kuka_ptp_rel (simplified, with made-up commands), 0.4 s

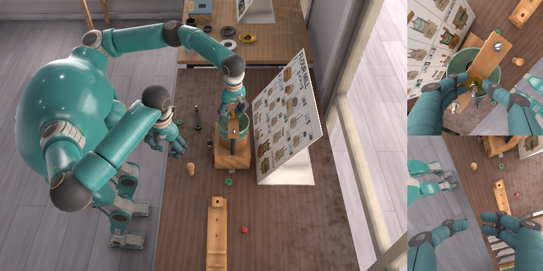R joints 140 88 -88 115 -57 100 -105, 386 -253 346, 0 0 -100, 96 -30 0, 19, tips 0 -19 129, 12 17 131, -12 17 130. L joints 123 27 -82 51 -75 94 -99, 593 -4 237, 1 1 -100, -87 -50 -1, 22, tips 0 19 145, 12 -19 146, -12 -20 146. Torso joints 430. Base. Camera 549 -874 1221, -5 62 -79, 100 3 -3

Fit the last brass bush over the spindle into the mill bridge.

L: PTP_REL {A1 0.00, A2 -0.04, A3 -0.01, A4 -0.10, A5 0.00, A6 0.01, A7 -0.06}
L: GRIP(25.1)
L: SET_thumb({thumb_x 0.0, thumb_y 17.5, thumb_z 6.2})
L: SET_index({index_x 0.0, index_y -14.5, index_z 4.1})
L: SET_middle({middle_x 0.0, middle_y -18.2, middle_z 6.0})
